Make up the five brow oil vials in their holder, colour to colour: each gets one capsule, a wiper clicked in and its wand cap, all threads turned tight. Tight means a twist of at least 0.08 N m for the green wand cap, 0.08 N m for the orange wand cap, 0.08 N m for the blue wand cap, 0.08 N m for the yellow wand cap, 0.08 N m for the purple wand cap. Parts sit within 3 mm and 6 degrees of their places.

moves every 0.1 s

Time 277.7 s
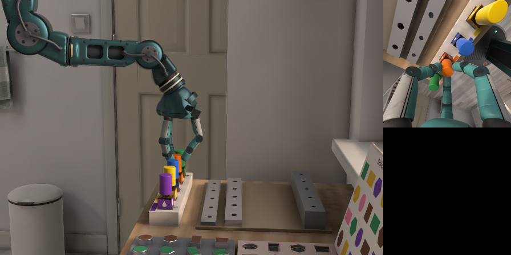C511 R491580582496600500400496503024t500480653i518511652m483510653e411509574

R500500500500503500500t500500499i496498500m500500499
R500501500500515500500t500510495i490494494m512493493
R500501499500528500500t500519490i479488487m523487485
R500500500500539500500t500520490i479488486m524486485
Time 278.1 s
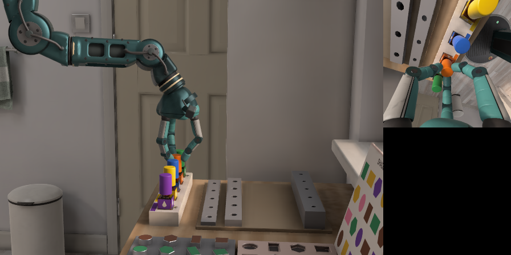C511 R491580582496600501403496525020t500481652i516509652m484509652e412509575

R500500500499546500500t500518491i480489488m522487486
R500500500499550500500t500520490i478487486m524486485
R500500500500552500500t500522488i475485483m527484482
R500500500500553500500t500524486i473484480m529483479
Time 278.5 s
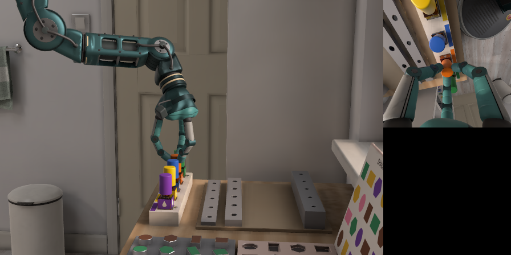C511 R491580582498600503444496583019t500482652i516509652m485509652e420507579

R501500500500552501500
R501500500500552501500t500524487i473484481
R500500500500552501500
R500499500499552501500
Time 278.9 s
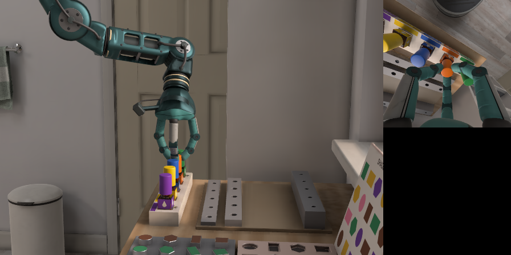C511 R491580582501600504519496598019t500482652i516509651m485509652e433501582

R500499500499552500500
R500500500500552500500
R500500500500552500500
R500499500500552500500
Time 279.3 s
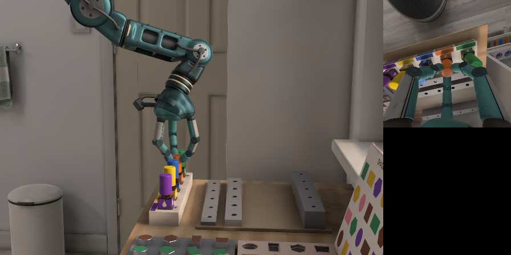C511 R491581582503600502583496556019t500482652i516509651m485509652e445494581

R500499500500552500500
R500500500500552500500
R500500500501552500500
R500500499501552500500
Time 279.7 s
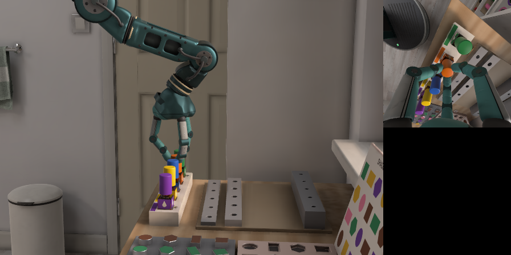C511 R491581583504600499598496481019t500482652i516509651m485509652e447493576

R500500499500553500500
R500500500500553500500
R500500500500552500500
R500500500500552500500
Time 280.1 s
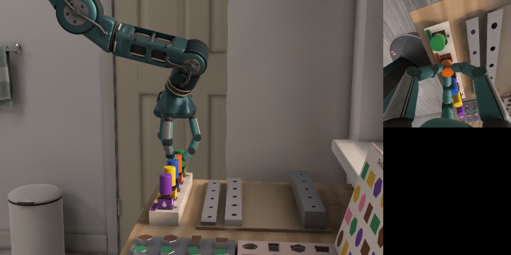C511 R491581582502600497555496417019t500482652i516509651m485509652e438499571

R500500500500552500500
R499500500500552500500i473484481m528482480
R499500500500552499500i473484481m528482480
R499501500500552499500i473484481m528482480
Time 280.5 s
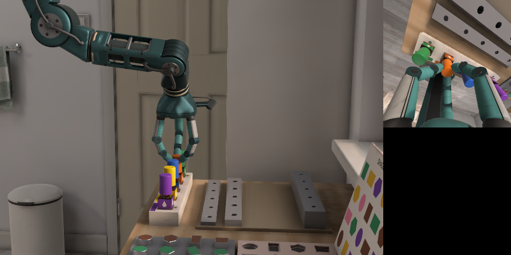C511 R491581582499600497480496402019t500482652i516509651m485509652e425505571

R499501500499551500500i473483481m528482480
R500500500499551500500i473483481m528482480
R500500500500550500500i473483481m528482480
R500500499500545500500i473483481m528482480
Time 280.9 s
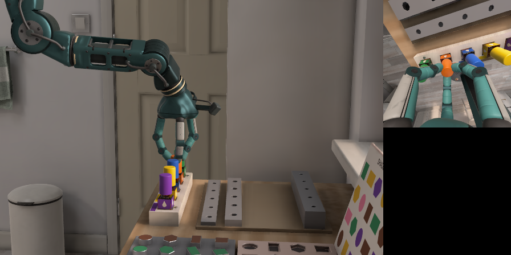C511 R491581582496600498418496443019t500482652i516509651m485509652e414509573

R500500500500538499500i473483481m528482480
R500500500500525499500i474484481m529482479
Ri473483480m529481478
Rm529481478
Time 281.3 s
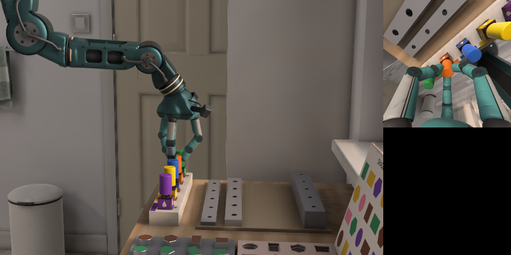C511 R492581582497600500403497476019t500483651i516509651m484509653e412509574

Rm529481478
Ri473484481m530481478
Rt500522488i473484481m530481478
Rt500514494i483490490m519488489
Rt500502499i497498499m504498499
Rt500499500i501500500m499500500
Rt500499500m499501500
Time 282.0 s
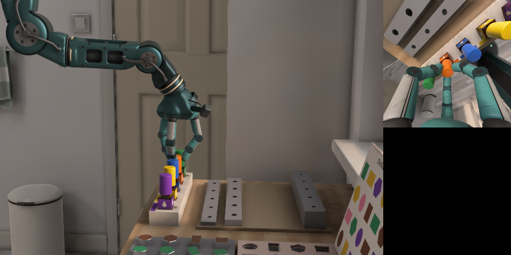C511 R491581583497600500403497476022t500482652i517510652m483510653e412509574

Rt500499499i501501499m499501499
Rt500498499i501501499m498501499
Rt500494500i504503500m495503500
Ri505503501m495503500
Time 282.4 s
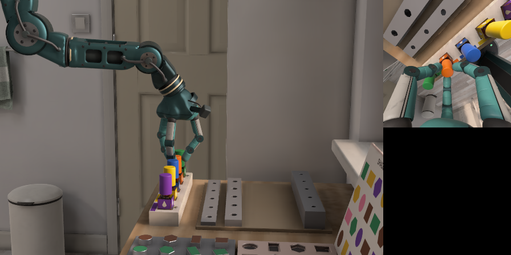C511 R491581582497600500403497477028t500478652i519511651m480511653e411509574

Ri503502501m497502500
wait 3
Rt500499500
hold
R500496500500496500500
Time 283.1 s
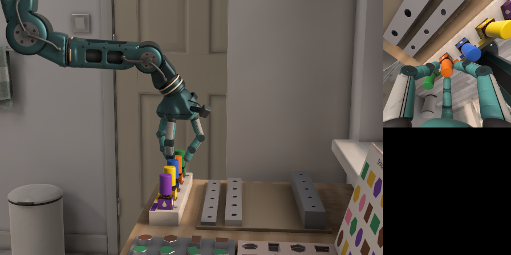C511 R491581582497600500403497477035t500474652i523513652m477513653e411509574

R500488500500483500500
R499484497500470500500
R499486490500460499500
R499490483501454499500
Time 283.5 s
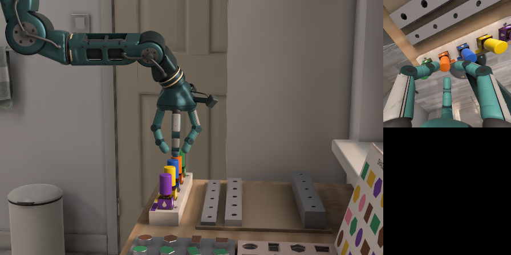C511 R491575581498600498419497441036t500474652i523513652m477513653e412509572

R499495477501451500500
R499499475501450500500
R499502475501450500500
R499506479501450500500
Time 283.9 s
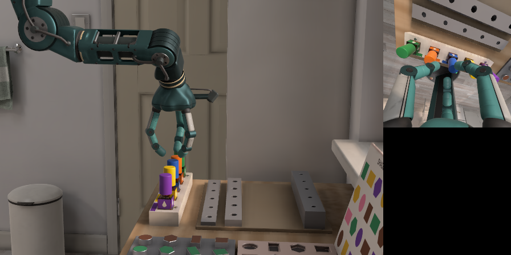C511 R490574570500600498480498402036t500474652i523513652m477513653e423506567

R499512488501450500500
R500514496501452500500
R500509501501457501500
R501503501500459501500
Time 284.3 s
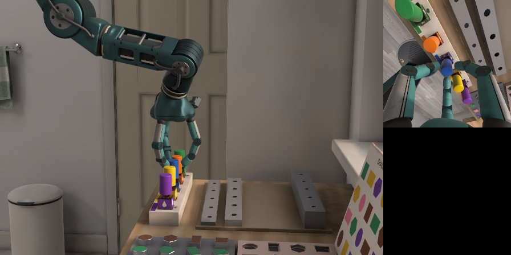C511 R490579567500600500548500412036t500474652i523513652m477513653e437499564

R501500500500455500500
R500499500500450500500
R500499501500447500500
R500500501500447500500
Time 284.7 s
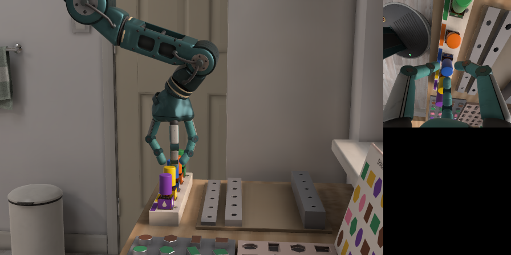C511 R490579567500600500594500467036t500474652i523513652m477513653e448492567

R500500501500447500500
R500500501500447500500
R500500501500447500500
R500500500500448500500
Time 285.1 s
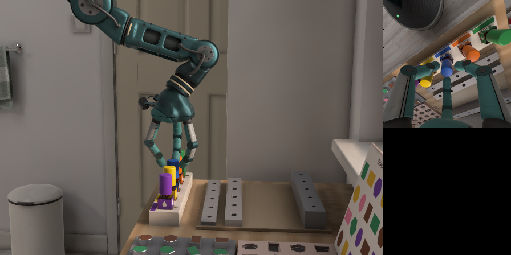C511 R490579568500600501589500545036t500474652i523513652m477513653e446494574

R499500500500448500500
R499500500500447499500
R499500500500447499500
R499500500499447500500
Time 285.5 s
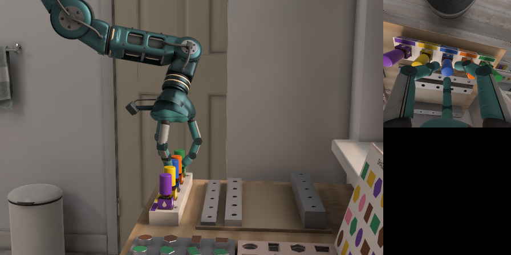C511 R490579567500600501531499595036t500474652i523513652m477513653e433502577

R499500500499447500500
R499500500500447500500
R499500500501447500500
R499500500501448499500
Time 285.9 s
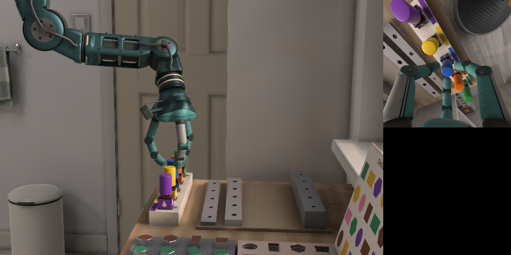C511 R490579568499600500453499588036t500474652i523513652m477513653e418508575

R499500500500449499500
R500501500500450499500
R500501500500456499500
R500500499500465499500
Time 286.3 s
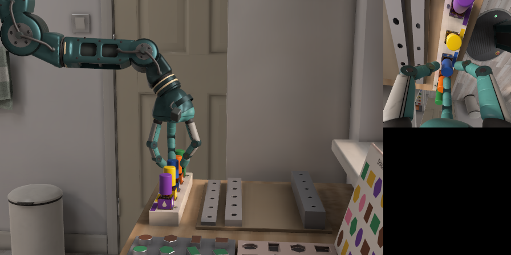C511 R490579568500600500406500534036t500474652i523513652m477513653e408510573

R501499499500480500500
hold
R500500499500499500500
hold
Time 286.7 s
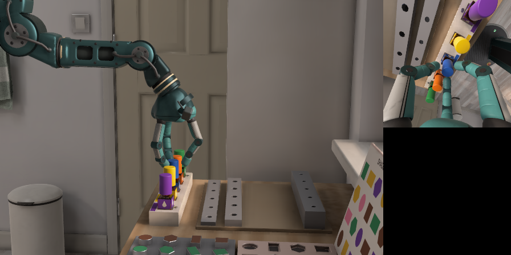C511 R490579567500600500401500517036t500474652i523513652m477513653e408510572

hold
Rm501500500
R499500501t500504500i496498500m505497500
R499501501500501500500
Rt500504500i496498500m505497500
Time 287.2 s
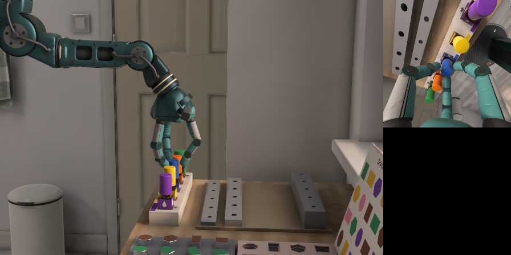C511 R490579567500600500402500517031t500476652i521512652m480512653e407510572

R500500500500501500500t500504500i496498500m505497500
Rt500504500i496498500m505497500
R500500500500503500500t500504500i496498500m505497500
R500500500500514500500t500504498i494496497m507496496
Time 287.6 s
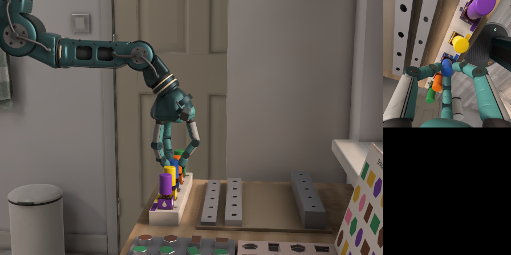C511 R490579568500600500402500520023t500480653i518510653m484509654e407510572

R500500500500528500500t500513493i482490489m518490488
R500501500500539500500t500521488i473484481m528484480
R500500500500546500500t500523487i471483479m529483478
R501500500500551500500i472484480m528484480
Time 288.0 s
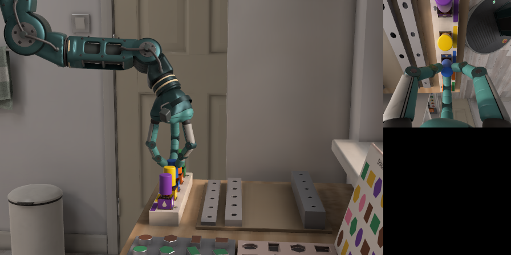C511 R489579567500600501426500567019t500481651i516509652m486508652e412509574

R501500500499552500500
R501500501499552501500
R501500500500553501500
R501500500500553500500
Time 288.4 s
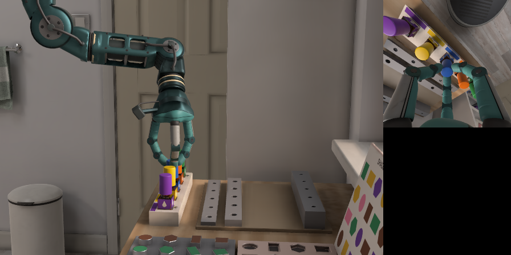C511 R490580568500600500496500600019t500481651i516509652m486508652e426505576

R500500500500552500500
R500499500500552501500
R500499500500552501500
R500499499500552500500
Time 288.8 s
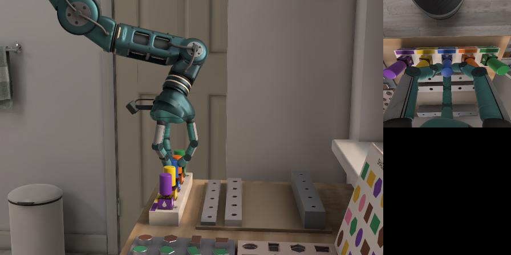C511 R490580568500600500568500574019t500481651i516509652m486508652e440498576

R500500499500552500500
R500500499500552500500
R500499499500552501500
R500500500500552500500
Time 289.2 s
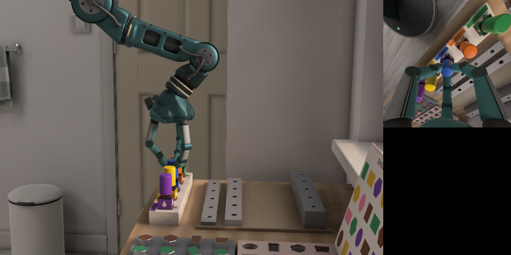C511 R490580568500600500600500504019t500481651i516509652m486508652e449492570

R500500500500552500500
R499500499500552500500
R500500499500552500500
R499500500500553500500
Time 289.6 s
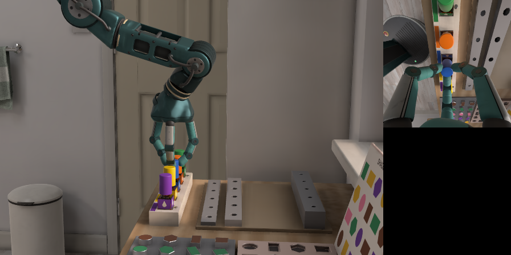C511 R490580567500600499574500433019t500481651i516509652m486508652e443495565

R499500500500553500500
R499500500500552500500
R499500500500552499500
R499500500500552499500
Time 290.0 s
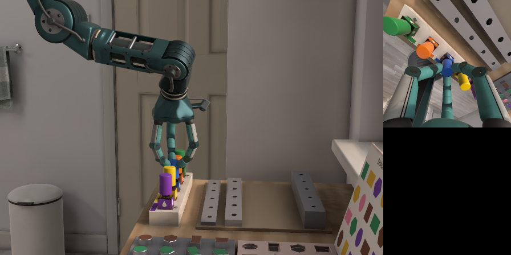C511 R490580567500600500504500400019t500481651i516509652m486508652e429503564

R499500500500552500500
R500501500500552500500
R500501500500552500500
R499500500499551500500
